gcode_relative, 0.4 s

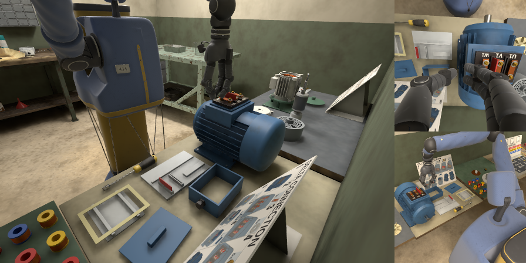R 688 74 300, 0 1 -100, -10 99 1, 13, tips 0 -18 177, 15 17 178, -15 17 178. Camera 1155 -418 534, -65 57 -51, 65 76 2

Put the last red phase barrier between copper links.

G91 G1 X9.8 Y-85.2 Z-42.2 A-0.3 B0.0 C0.6 S12.6
